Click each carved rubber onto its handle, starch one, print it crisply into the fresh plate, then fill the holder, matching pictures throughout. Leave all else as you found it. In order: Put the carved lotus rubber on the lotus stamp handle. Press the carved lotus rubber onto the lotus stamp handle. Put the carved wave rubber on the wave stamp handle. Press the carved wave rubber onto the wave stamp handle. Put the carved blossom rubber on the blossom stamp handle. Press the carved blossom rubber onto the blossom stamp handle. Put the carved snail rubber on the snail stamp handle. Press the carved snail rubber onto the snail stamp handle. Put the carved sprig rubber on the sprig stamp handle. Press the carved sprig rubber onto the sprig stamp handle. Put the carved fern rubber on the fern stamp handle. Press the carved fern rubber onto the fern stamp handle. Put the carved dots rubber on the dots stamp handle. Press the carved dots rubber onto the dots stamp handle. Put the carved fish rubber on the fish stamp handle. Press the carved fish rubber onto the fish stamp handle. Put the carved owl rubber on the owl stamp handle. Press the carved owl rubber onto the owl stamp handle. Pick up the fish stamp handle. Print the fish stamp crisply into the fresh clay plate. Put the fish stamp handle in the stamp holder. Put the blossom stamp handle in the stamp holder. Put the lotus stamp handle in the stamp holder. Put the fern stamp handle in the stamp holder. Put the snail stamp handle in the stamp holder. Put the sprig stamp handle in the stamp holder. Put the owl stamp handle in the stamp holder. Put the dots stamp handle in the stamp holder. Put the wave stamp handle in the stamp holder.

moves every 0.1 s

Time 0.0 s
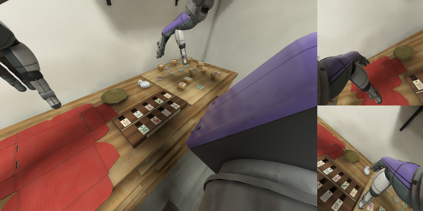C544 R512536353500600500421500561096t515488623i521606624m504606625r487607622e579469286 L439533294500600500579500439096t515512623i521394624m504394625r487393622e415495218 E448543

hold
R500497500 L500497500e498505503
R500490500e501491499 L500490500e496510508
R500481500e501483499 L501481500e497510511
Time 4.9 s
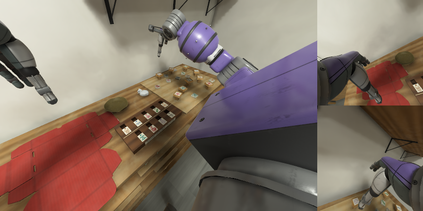C544 R502544417479588542506458591096t515488623i523606624m506606625r490540566e565545332 L436532297500600500579500439096t515512623i521394624m504394625r487393622e412516228 E448543

R501541503482496486500e465526506
R495538498483493488500e466521505
R490536494484491490500e468518503
R488531491485491492500e472513502
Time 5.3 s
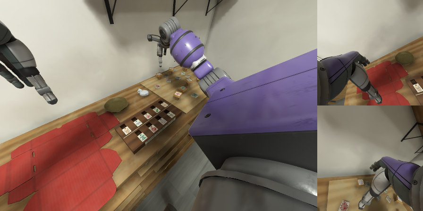C544 R501561416493598517492482598096t515488623i523606624m506606625r490540566e551554334 L436532297500600500579500439096t515512623i521394624m504394625r487393622e412516228 E448543

R488524490488491493500e476509501
R489520491490491495500e480507501
R492514493493493496500e486505500
R495508496496496498500
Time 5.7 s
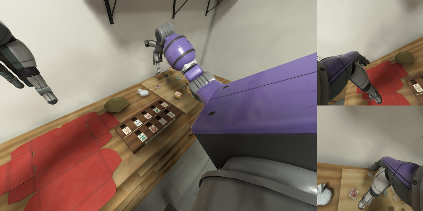C544 R497570411499600502479498598096t515488623i523606624m506606625r490540566e543557335 L436533297500600500579500439096t515512623i521394624m504394625r487393622e413516228 E448543

R498503498
R499501499499500500500
hold
hold
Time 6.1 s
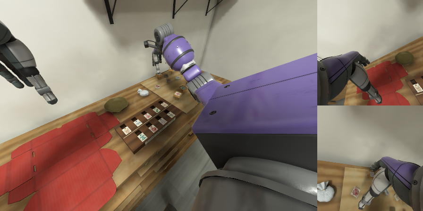C544 R496571411500600500478500598096t515488623i523606624m506606625r490540566e542557335 L436532297500600500579500439096t515512623i521394624m504394625r487393622e412516228 E448543

R501508500t500501500i500495501m500498500
R501518500t500507501i500490501m500493500
R500530500t500512501i500486501m500488500
R500536501t500514501i501488500m500488500
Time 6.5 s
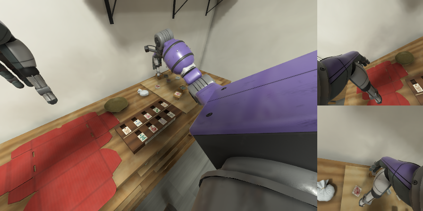C544 R496575411500600500478500598092t515492624i523597626m506602625r490540566e543560333 L436532297500600500579500439096t515512623i521394624m504394625r487393622e412516228 E448543

R500539500t500512500i501489500m500488500
R500536500t500511500i500489500m500488500
R500531500t500506500i500495500m500488500
R500523500t500506500i500496500m500495500
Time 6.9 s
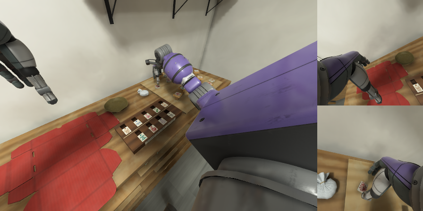C544 R496591411500600500478500598061t515508624i524582626m506585625r490540566e545567330 L436532297500600500579500439096t515512623i521394624m504394625r487393622e412516228 E448543

R500514500t500504500m500496500
Rt500504500
Rt500507499i500496499m500495499r500500499
Rt500501500i500499500m500499500
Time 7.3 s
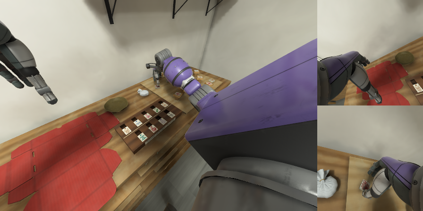C544 R496596411500600500478500598052t515513624i524580626m506580625r490540566e545568329 L436532297500600500579500439096t515512623i521394624m504394625r487393622e412516228 E448543

Rm500501500
hold
Ri500501500r500500501
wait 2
R502505500
R503510500
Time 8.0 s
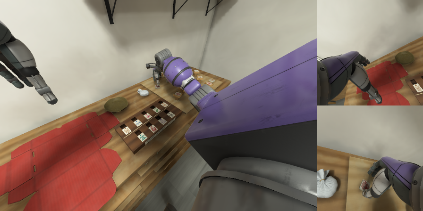C544 R497596411500600500478500598051t515514624i524580625m506580625r490540566e545568329 L436532297500600500579500439096t515512623i521394624m504394625r487393622e412516228 E448543

R503514500
R502514500
R501512500
R500508500
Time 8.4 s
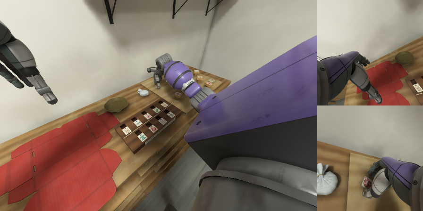C544 R497601411500600500478500598051t515514624i524580625m506580625r490540566e546570328 L436532297500600500579500439096t515512623i521394624m504394625r487393622e412516228 E448543

R500504500
hold
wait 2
R500501500
R500504500501501500500
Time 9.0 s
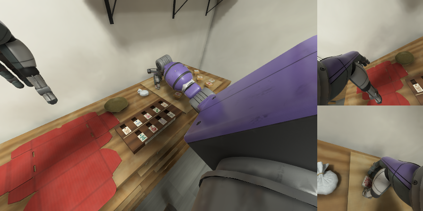C544 R497603411500600500478500598051t515514624i524580625m506580625r490540566e546570328 L436532297500600500579500439096t515512623i521394624m504394625r487393622e412516228 E448543

R500506500
R500506500
R500500500
hold
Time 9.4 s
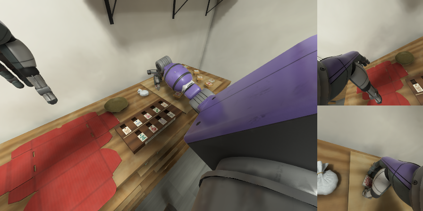C544 R497604411500600501479499598051t515514624i524580625m506580625r490540566e546571328 L436532297500600500579500439096t515512623i521394624m504394625r487393622e412516229 E448543

hold
hold
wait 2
R500500500499500500500t500503500i500497500m500497500
R500500499t500505500i500495500m500495500
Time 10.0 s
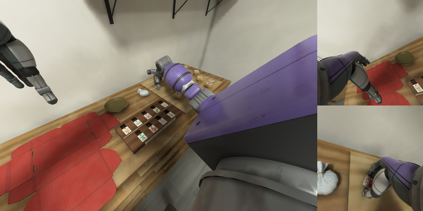C544 R497604411500600501479499598051t515514624i524580625m506580625r490540566e546571327 L436532297500600500579500439096t515512623i521394624m504394625r487393622e412516228 E448543

Rt500505500i500495500
Rt500505500i500495500m500495500
Rt500504500i500495500m500495500
Rt500504500i500495500m500495500
